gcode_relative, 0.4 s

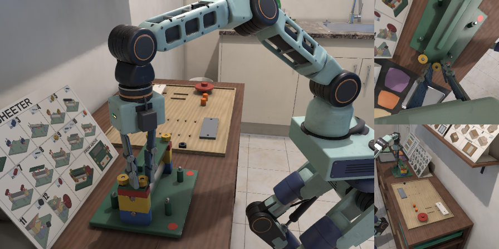R 595 277 147, 1 0 -100, -87 -49 -1, 25. Base. Camera 552 863 548, -9 -90 -44, -100 10 -1

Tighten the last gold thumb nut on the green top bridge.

G91 G1 X0.6 Y0.1 Z-0.4 A0.2 B0.5 C-50.6 S11.5
